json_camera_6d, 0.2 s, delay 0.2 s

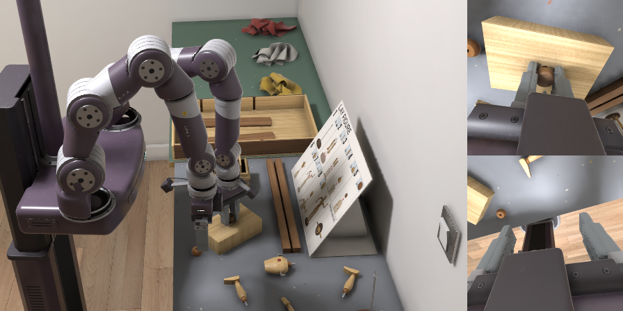R -72 191 1704, 1 83 56, -5 56 -83, 94. L -11 180 1973, 3 83 55, 77 -37 52, 25. Base. Camera 2114, -2 -83 -56
{"right": {"position": [-0.072, 0.191, 1.704], "rotation": [0.999, 0.017, -0.050, -0.051, 0.558, -0.828], "gripper": 0.094}, "left": {"position": [-0.011, 0.180, 1.973], "rotation": [-0.633, -0.415, 0.653, 0.773, -0.369, 0.515], "gripper": 0.025}, "base": [0.000, 0.000, 0.000]}

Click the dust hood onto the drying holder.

{"right": {"position": [-0.072, 0.191, 1.704], "rotation": [0.999, 0.017, -0.050, -0.051, 0.558, -0.828], "gripper": 0.094}, "left": {"position": [-0.013, 0.141, 1.949], "rotation": [-0.630, -0.417, 0.656, 0.776, -0.367, 0.512], "gripper": 0.015}, "base": [0.000, 0.000, 0.000]}
